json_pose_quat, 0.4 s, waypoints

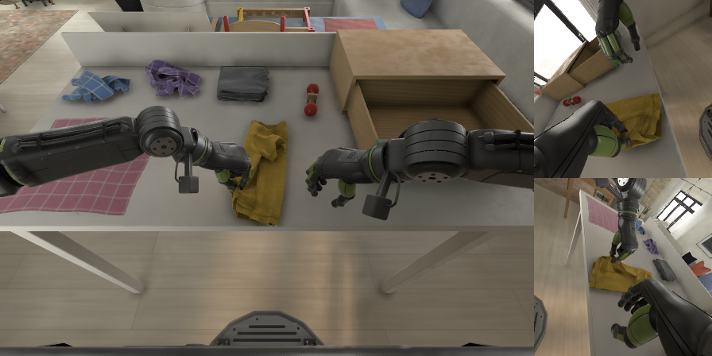R 364 -120 944, 0 0 -100, 64 77 1, 30, tips 15 24 124, 21 70 126, 4 70 125, -12 69 122, -28 72 109. L 419 71 895, 0 0 -100, -37 93 0, 0, tips 14 -42 124, 16 -57 126, 6 -45 62, -10 -43 56, -22 -42 51. Base. Head 0 54. Camera 96 0 1375, 59 0 -81, 0 -100 0
{"right": {"position": [0.364, -0.120, 0.944], "rotation": [0.001, 0.341, 0.940, 0.002], "gripper": 0.030, "thumb": [0.015, 0.024, 0.124], "index": [0.021, 0.070, 0.126], "middle": [0.004, 0.070, 0.125], "ring": [-0.012, 0.069, 0.122], "little": [-0.028, 0.072, 0.109]}, "left": {"position": [0.419, 0.071, 0.895], "rotation": [0.001, 0.190, -0.982, -0.002], "gripper": 0.000, "thumb": [0.014, -0.042, 0.124], "index": [0.016, -0.057, 0.126], "middle": [0.006, -0.045, 0.062], "ring": [-0.010, -0.043, 0.056], "little": [-0.022, -0.042, 0.051]}, "base": [0.000, 0.000, 0.000], "head": [0.000, 0.942]}

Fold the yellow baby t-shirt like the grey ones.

{"right": {"position": [0.364, -0.120, 0.943], "ring": [-0.013, 0.070, 0.121], "little": [-0.027, 0.072, 0.109]}, "left": {"position": [0.419, 0.073, 0.926], "thumb": [0.021, -0.085, 0.097], "index": [0.026, -0.013, 0.096]}}
